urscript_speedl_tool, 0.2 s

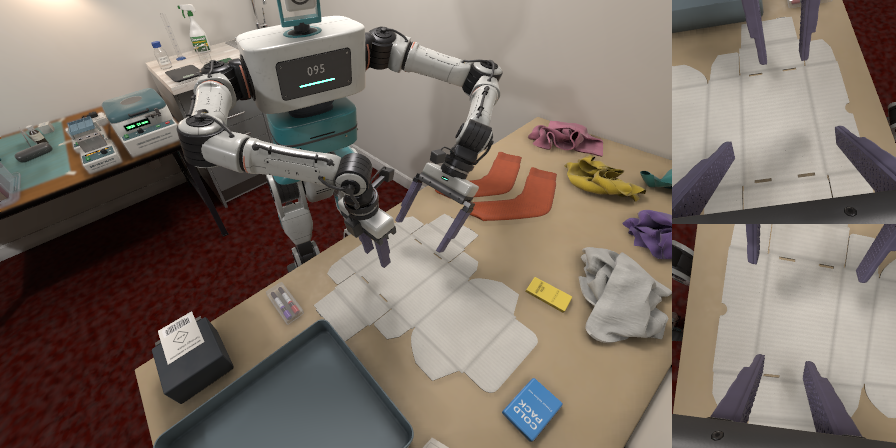R 53 582 459, 18 98 5, 59 -7 -80, 50. L 172 586 528, -42 85 -32, -60 0 80, 128. Base. Camera 676, -6 71 70, 100 8 0

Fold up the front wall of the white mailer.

speedl(in_tool([0.060, 0.088, 0.181, 0.19, 0.34, 0.02]), a=5) # right
rq_move(156) # right
speedl(in_tool([0.000, 0.000, 0.000, 0.00, 0.00, 0.00]), a=5) # left
rq_move(0) # left
set_base([0.000, 0.000, 0.00])
